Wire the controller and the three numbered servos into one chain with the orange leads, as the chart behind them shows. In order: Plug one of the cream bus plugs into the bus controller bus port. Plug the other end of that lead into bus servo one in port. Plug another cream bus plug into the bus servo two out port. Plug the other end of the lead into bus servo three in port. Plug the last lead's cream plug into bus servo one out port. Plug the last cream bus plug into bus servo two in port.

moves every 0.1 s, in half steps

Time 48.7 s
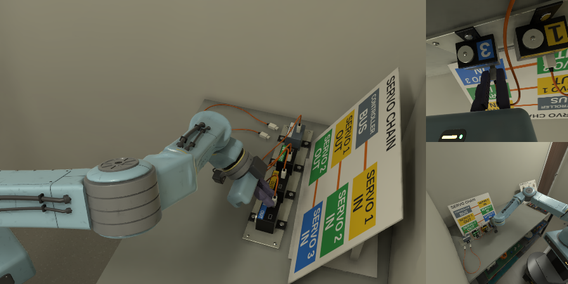C544 R533701409569569476533499594012e469632353

R502518499e500498506
R502520499e501504504
Re501504502
hold
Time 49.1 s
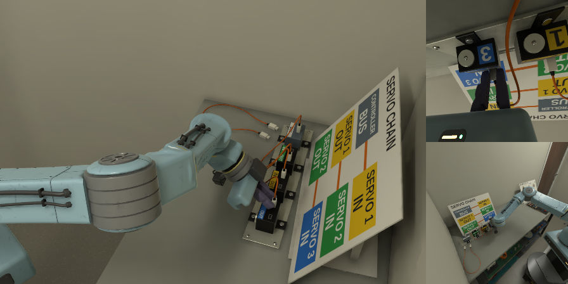C544 R533702409569569476533499594012e469631354

R502506499
R500502500e499486507
R500500500e497480510
R500498500e499486507
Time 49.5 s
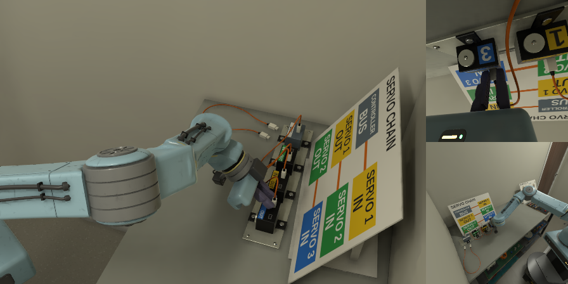C544 R533702409568569477533499594012e469628355

Re499494503
hold
hold
hold
R500500500500500500510
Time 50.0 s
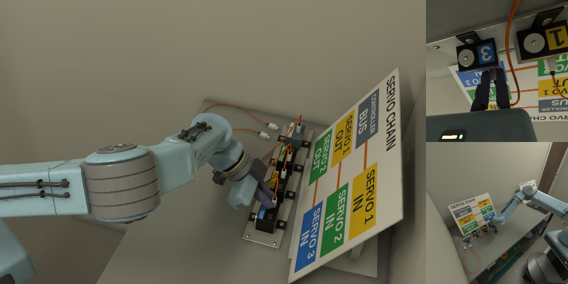C544 R533702409568570477533499594012e469628356

R498500501500500500506
R493496505
R486490508
R467478515498498501500
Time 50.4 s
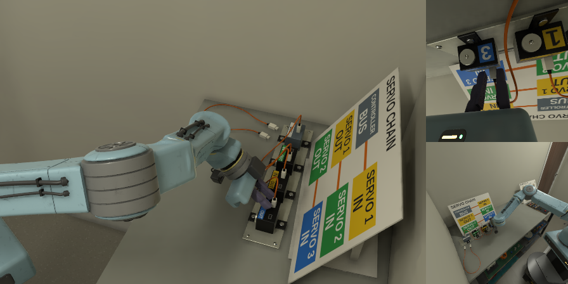C544 R532701409568570477533499594018e469626356

R450466520494494502507
R442462528471472509500
R442466534447450519500
R458476551439440525500e484444567
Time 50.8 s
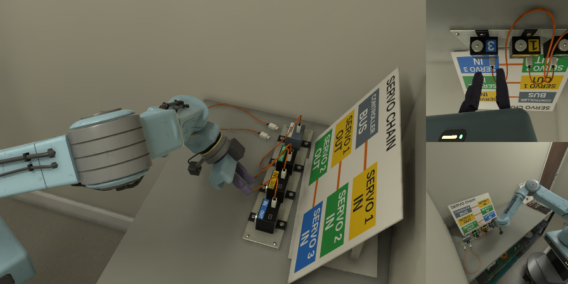C544 R520694415568569476513521597025e465614363

R475486566437438525500e489464580
R490496577437436525500e492480592
R500500580437436525500e490490594
R505504578437438525500e491500590
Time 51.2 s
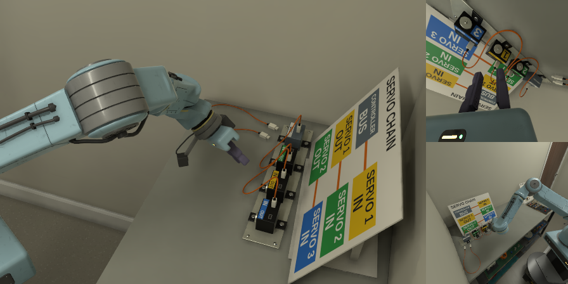C544 R517692431567570475463561571025e463608381

R505504578437438525500e489506586
R505504576440438526500
R505504576441438526500e479506586
R504506574441438526500e465498600
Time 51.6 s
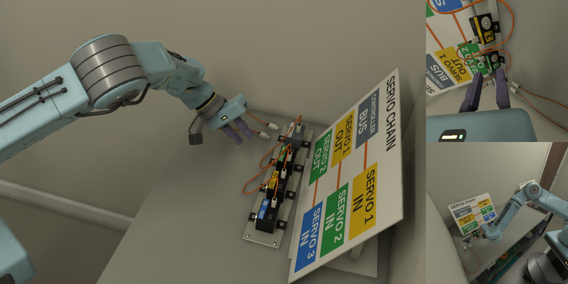C544 R518693447566570473430570513025e459610400

R505504576441438526500e451494614
R506500573445442524500e448500607
R505502567449446523500e452512595
R505506565450446525500e465528574
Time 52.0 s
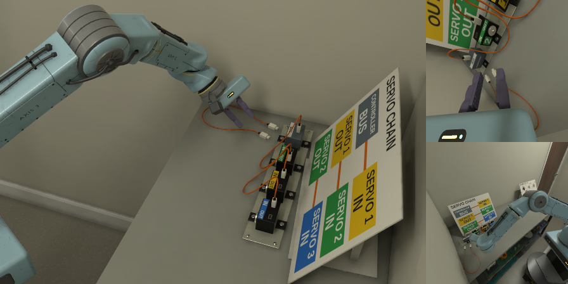C544 R519694463565570471426549453025e449611423

R506508562451448524500
R510514556453448523500
R514528546455450522500
R517538527458454519500
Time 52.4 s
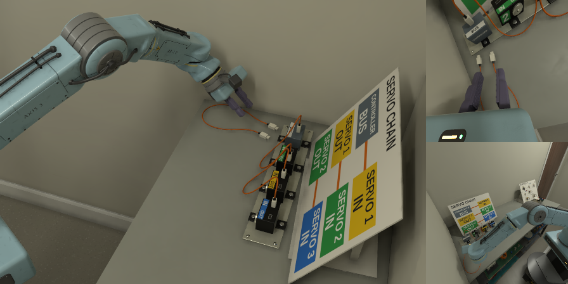C544 R521697476564571470446514417025e446622434

R517534510473470513500
R509522501
R504510499
hold
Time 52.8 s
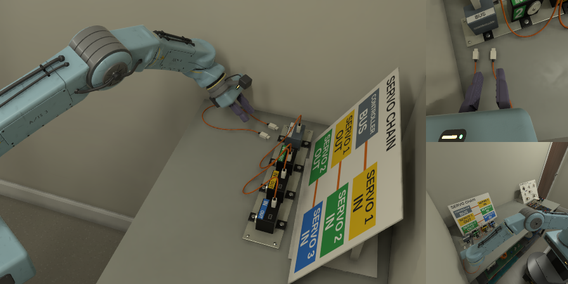C544 R523702477564571470457500410025e447628435

hold
hold
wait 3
R510508494
R525520488499502498500
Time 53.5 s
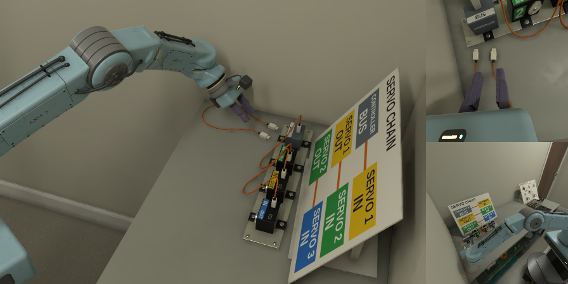C544 R524703477564571470457500410025e447629435

R536530481
R537534481498502501500
R533532480
R521530487
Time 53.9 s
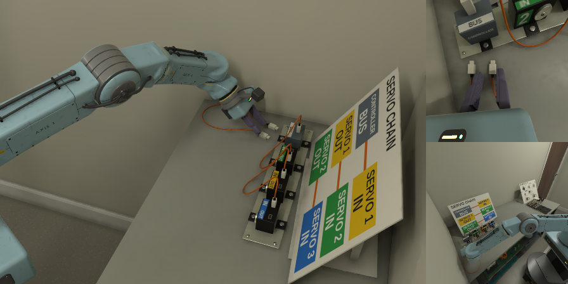C544 R532710473563571468456499410025e450639434

R510520494
R506512498
hold
hold
